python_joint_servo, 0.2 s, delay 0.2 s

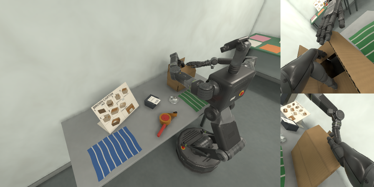R joints 47 71 -60 117 85 -19 -14, 463 -196 1003, 35 35 -87, 58 64 49, 31, tips 56 104 75, 28 146 93, 4 153 102, -17 144 98, -40 123 85. L joints 83 -2 -80 41 104 -65 -52, 571 -101 997, 3 0 -100, -4 100 0, 96, tips 15 12 123, 21 -106 124, 4 -107 125, -12 -107 121, -28 -104 102. Torso joints 347. Base. Camera -389 914 1876, 67 -33 -67, -50 -86 -8
right.servo_j([0.822, 1.245, -1.045, 2.033, 1.484, -0.336, -0.249])
right.gripper.move(0.031)
right.move_thumb(0.056, 0.104, 0.075)
right.move_index(0.028, 0.146, 0.093)
right.move_middle(0.004, 0.153, 0.102)
right.move_ring(-0.017, 0.144, 0.098)
right.move_little(-0.040, 0.123, 0.085)
left.servo_j([1.453, -0.029, -1.388, 0.719, 1.822, -1.141, -0.911])
left.gripper.move(0.096)
left.move_thumb(0.015, 0.012, 0.123)
left.move_index(0.021, -0.106, 0.124)
left.move_middle(0.004, -0.107, 0.125)
left.move_ring(-0.012, -0.107, 0.121)
left.move_little(-0.028, -0.104, 0.102)
torso.move(0.347)
base.move(0.000, 0.000, 0.000)

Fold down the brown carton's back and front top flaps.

right.servo_j([0.826, 1.208, -1.053, 1.984, 1.519, -0.366, -0.286])
right.gripper.move(0.029)
right.move_thumb(0.056, 0.103, 0.075)
right.move_index(0.026, 0.142, 0.099)
right.move_middle(0.004, 0.154, 0.102)
right.move_ring(-0.017, 0.144, 0.097)
right.move_little(-0.040, 0.123, 0.086)
left.servo_j([1.453, -0.036, -1.386, 0.703, 1.823, -1.144, -0.920])
left.move_middle(0.003, -0.106, 0.125)
left.move_ring(-0.012, -0.108, 0.121)
left.move_little(-0.028, -0.105, 0.102)
